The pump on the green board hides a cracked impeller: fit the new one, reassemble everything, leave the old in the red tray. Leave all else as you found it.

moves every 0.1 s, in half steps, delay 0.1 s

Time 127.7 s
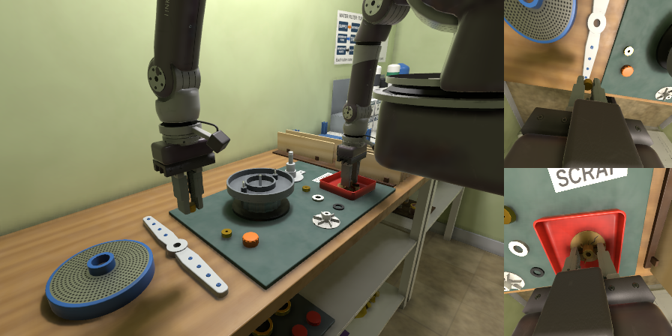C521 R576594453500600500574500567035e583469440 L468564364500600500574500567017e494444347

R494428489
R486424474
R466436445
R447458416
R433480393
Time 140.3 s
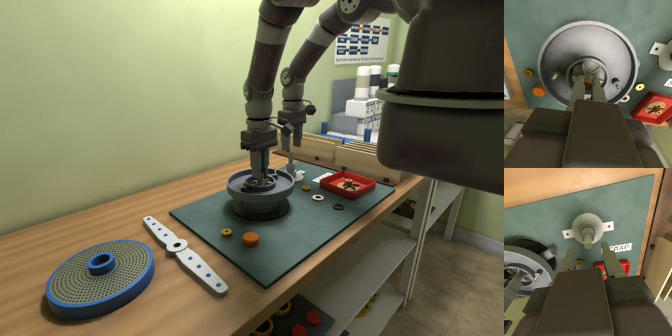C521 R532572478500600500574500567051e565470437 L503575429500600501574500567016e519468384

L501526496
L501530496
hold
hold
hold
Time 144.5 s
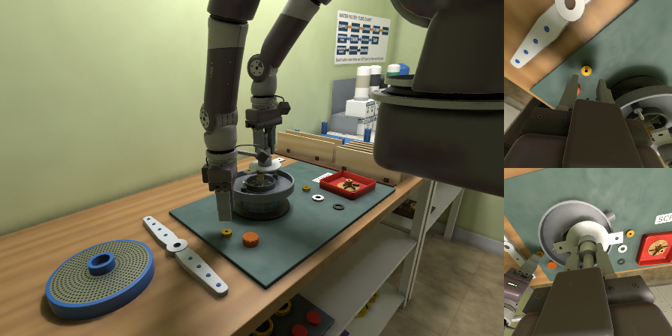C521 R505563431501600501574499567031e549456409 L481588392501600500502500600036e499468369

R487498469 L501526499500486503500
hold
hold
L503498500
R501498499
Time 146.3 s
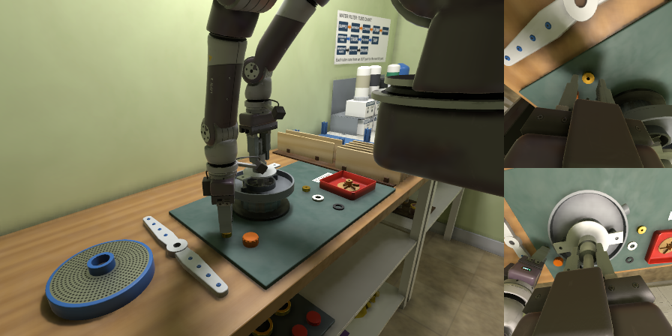C521 R503566427501600500574500568031e547458408 L481592392500600500496500600036e499471370

R501508499
R501508499
R501512499
R501512499
R501510499
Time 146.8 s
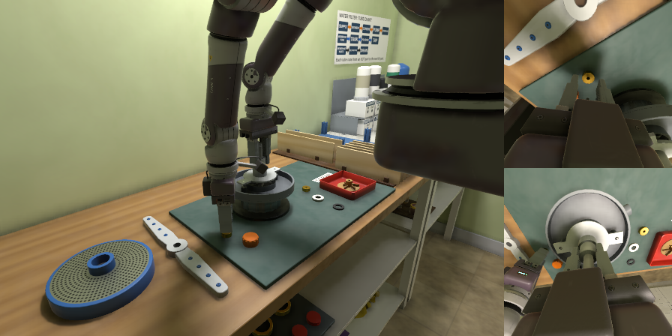C521 R503569427501600500574499568031e547461408 L481592392500600500496500600036e499471370

R501508499
R501508499
R501506499
hold
hold
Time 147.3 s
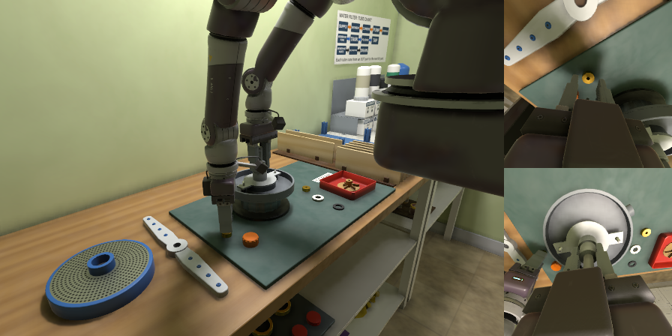C521 R503571427500600500574500568031e546462408 L481592392500600500496500600036e499471370

L501516499
L500530500
L500524500
R501500499501500501519 L500508500501500499479
hold
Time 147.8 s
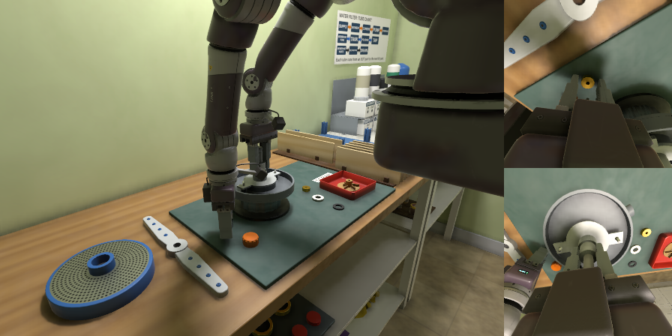C521 R503571427500600500574500568031e546462408 L481596392500600500496500600036e498475370

L501498499501500501500
hold
hold
hold
L503498500500500500490
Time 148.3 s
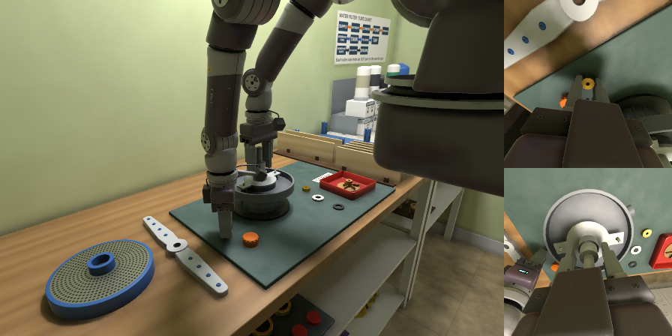C521 R503571427500600501574500568050e546462408 L481597392500600500496500600023e498475370

R504498498
R506498500
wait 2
L501498499
hold
R503494500
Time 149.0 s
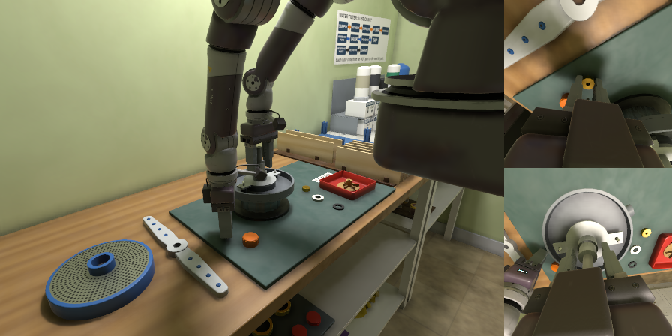C521 R504571427500600501574500568050e546462408 L480597392500600500496500600023e498475370

R503474500
R503452500
R503432500500498500500
R507424501499492499486
R516428506499480499500
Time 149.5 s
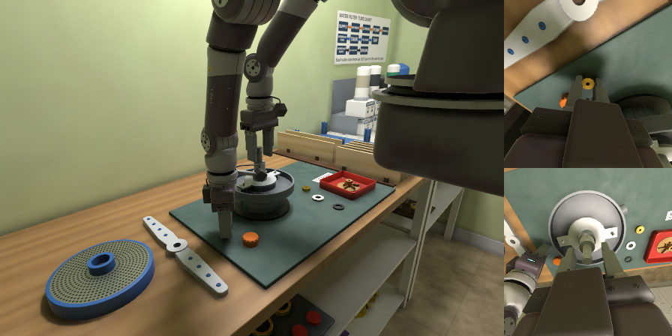C521 R504559428500600500572500569048e550453407 L480597392500600500496500600023e498475370

R528442514500466500500 L503494500
R549466526500452500500 L503474500500498500500
R570490539499444499500 L501450501500490500500
R590512550500440497500 L506420508500464500500
R602528558501440499500 L512400519500436500500
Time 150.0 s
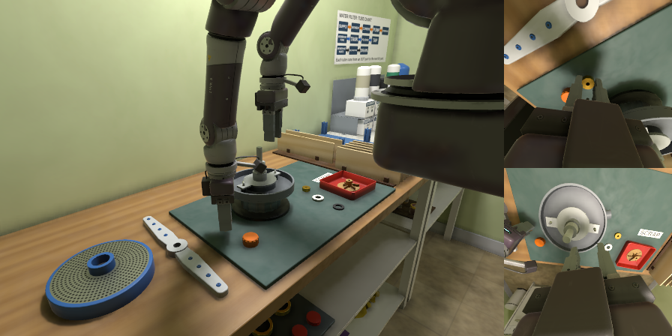C521 R518552436500600500537500593036e558443412 L481587392500600501485499599023e500467369

R602552558500440500500 L517398540497414500500
R593576552500442500500 L527410560499400499500
R574600540501442499500 L534434582500396500500
R554614530501440499500 L538460592500396500500
R535620518501442499500 L534482582500396500500
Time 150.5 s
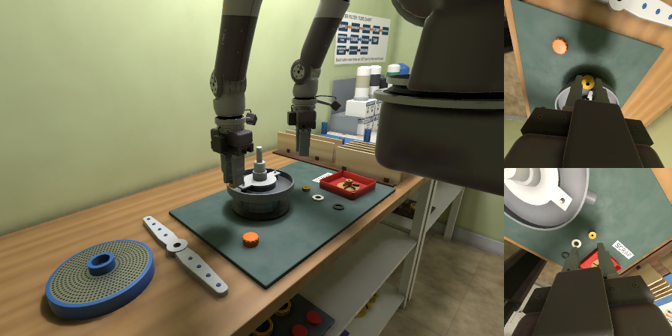C521 R539573448500600499485501599036e563455425 L488568409500600500416500554023e509455373

R519610509503448500500 L524494560500400500500
R510588501503460500500 L514510535501418501500
R506560497501472501500 L508518515503440500500
R503532497 L506514503503468500500
L503504500
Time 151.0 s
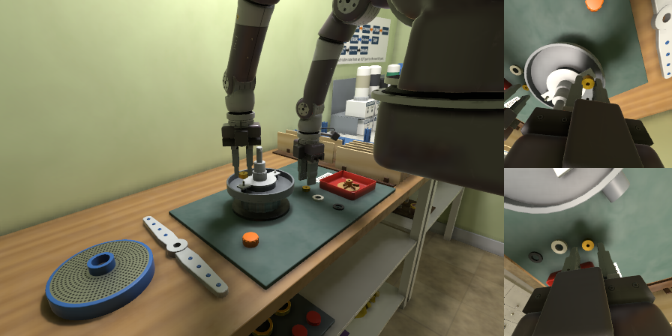C521 R541593449500600499455500589036e562472430 L492570419500600500400500493023e512460378

R499500499
L500498497500500500500
hold
hold
R500498497
R498498496 L500498497
